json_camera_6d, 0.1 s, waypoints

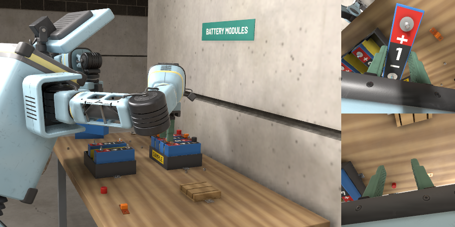R -15 75 1300, -3 99 16, 42 16 -89, 48. L -336 -15 1656, -3 98 17, 39 -15 91, 40. Base. Camera 495, 3 -98 -17
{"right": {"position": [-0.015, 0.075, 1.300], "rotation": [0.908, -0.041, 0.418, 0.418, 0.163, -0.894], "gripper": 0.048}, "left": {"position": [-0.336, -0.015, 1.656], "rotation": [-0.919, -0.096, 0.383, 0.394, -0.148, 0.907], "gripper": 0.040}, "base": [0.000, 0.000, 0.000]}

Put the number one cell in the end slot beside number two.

{"right": {"position": [-0.016, 0.075, 1.300], "rotation": [0.907, -0.042, 0.420, 0.420, 0.172, -0.891], "gripper": 0.047}, "left": {"position": [-0.322, -0.029, 1.639], "rotation": [-0.640, -0.153, 0.753, 0.768, -0.092, 0.634], "gripper": 0.030}, "base": [0.000, 0.000, 0.000]}
